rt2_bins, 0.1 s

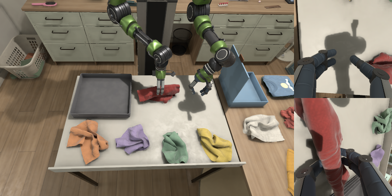R 409 7 64, 59 0 -81, 81 -3 59, 14, tips 0 -32 148, 12 -2 146, -12 0 145. L 446 215 116, 17 0 -98, 0 -100 0, 29, tips 0 24 145, 12 -23 147, -12 -23 147. Base. Camera 979 -115 868, -55 5 -83, 4 100 3

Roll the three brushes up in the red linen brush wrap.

0 123 128 125 128 134 129 255 128 128 128 128 128 128 128 128 128 128 128 128 128 128 128 195 128 128 128 128 128 128 128 128 128 128 128 128
